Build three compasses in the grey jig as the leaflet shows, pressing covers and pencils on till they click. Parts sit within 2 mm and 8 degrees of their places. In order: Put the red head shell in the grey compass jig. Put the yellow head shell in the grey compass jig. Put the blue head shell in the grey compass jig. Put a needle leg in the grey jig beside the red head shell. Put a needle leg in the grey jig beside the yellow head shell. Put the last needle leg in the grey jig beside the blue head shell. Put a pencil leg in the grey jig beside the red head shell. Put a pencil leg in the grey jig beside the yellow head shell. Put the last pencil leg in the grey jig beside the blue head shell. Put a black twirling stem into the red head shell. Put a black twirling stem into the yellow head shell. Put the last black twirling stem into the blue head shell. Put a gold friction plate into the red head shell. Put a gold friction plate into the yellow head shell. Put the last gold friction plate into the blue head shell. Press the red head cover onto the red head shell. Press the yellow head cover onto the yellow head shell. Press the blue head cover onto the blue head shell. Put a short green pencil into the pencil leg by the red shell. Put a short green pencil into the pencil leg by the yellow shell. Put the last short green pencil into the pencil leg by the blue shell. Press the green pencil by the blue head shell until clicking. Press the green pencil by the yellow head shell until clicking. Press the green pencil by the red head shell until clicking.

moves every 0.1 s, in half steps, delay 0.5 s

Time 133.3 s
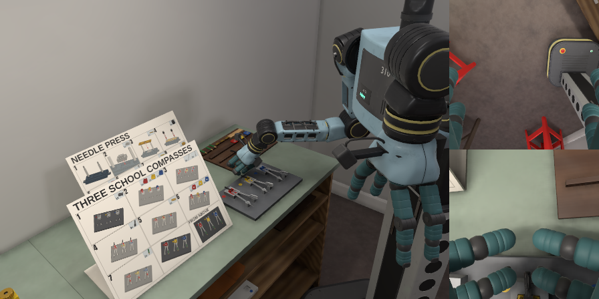C531 R501695536450585519563521574011t519486609i519514609m481514609r481486609e605647533 L554588345500600500482500598112t519566631i519434631m481434631r481566631e629546352

R496492514499446496500
R495492517502448496500
R495492519502448496500
R495494525502448496500
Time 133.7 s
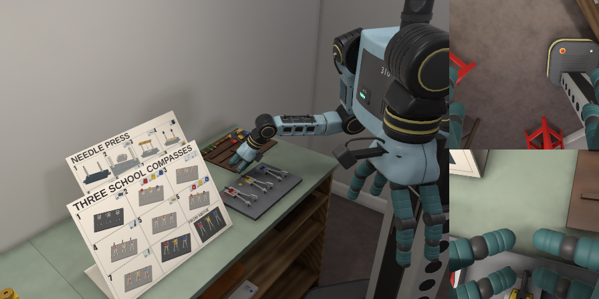C531 R501693535450586507543518588012t519486609i519514609m481514609r481486609e604645542 L554588345500600500482500598112t519566631i519434631m481434631r481566631e629546352

R496494529502446496500
R497494531502446496500e469462564
R497496534503448497500
R497498534503448497500
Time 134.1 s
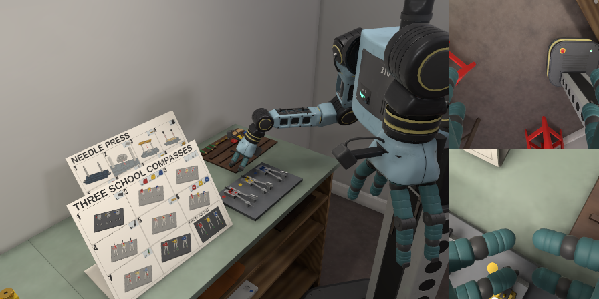C531 R500692537452588493516517597012t519486609i519514609m481514609r481486609e602642554 L554588345500600500482500598112t519566631i519434631m481434631r481566631e629546352

R497498534503448497500
R499498534505448496500
R499498534506448498500
R501498536506448498500
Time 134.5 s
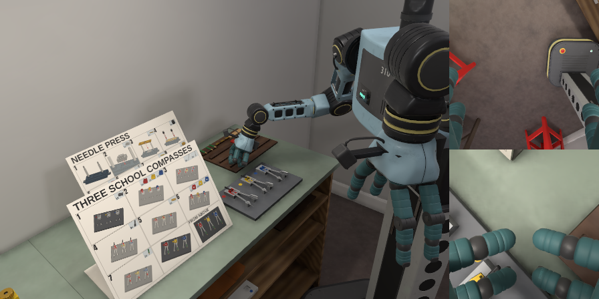C531 R499691540458589481487515598012t519486609i519514609m481514609r481486609e597637564 L554588345500600500482500598112t519566631i519434631m481434631r481566631e629546352

R499498534504448499500
R501500536504448499500
R501500536504448499500
R503500536504448499500
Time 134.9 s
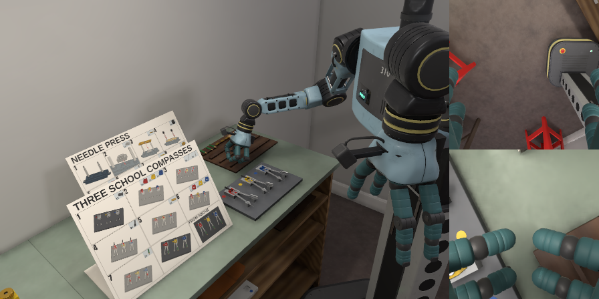C531 R499691545467590472460513591012t519486609i519514609m481514609r481486609e592631571 L554588345500600500482500598112t519566631i519434631m481434631r481566631e629546352

R502498534506448501500
R502498537506448501500
R502500537506448501500
R503500539506448501500
